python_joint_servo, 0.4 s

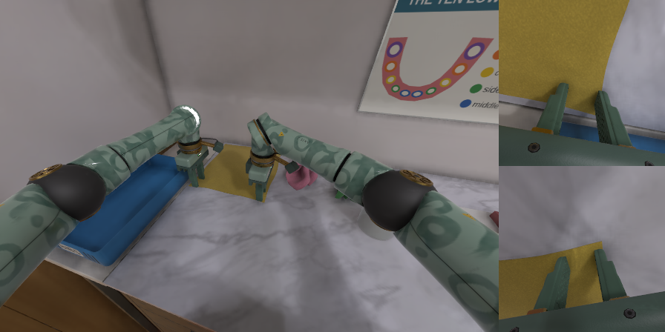R joints 99 0 -79 50 -141 114 -63, 647 -19 14, 0 0 -100, -96 27 0, 30. L joints 99 15 -74 43 112 -114 -41, 703 194 14, 0 0 -100, -96 27 0, 32. Torso joints 172. Base. Head 2 36. Camera 233 3 418, 81 3 -59, 4 -100 0
right.servo_j([1.731, 0.008, -1.376, 0.876, -2.462, 1.995, -1.104])
right.gripper.move(0.030)
left.servo_j([1.725, 0.264, -1.291, 0.748, 1.958, -1.994, -0.724])
left.gripper.move(0.032)
torso.move(0.172)
base.move(0.000, 0.000, 0.000)
head.move(0.036, 0.629)

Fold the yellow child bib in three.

right.servo_j([1.728, 0.005, -1.376, 0.867, -2.461, 1.990, -1.107])
right.gripper.move(0.032)
left.servo_j([1.726, 0.261, -1.290, 0.741, 1.957, -1.994, -0.728])
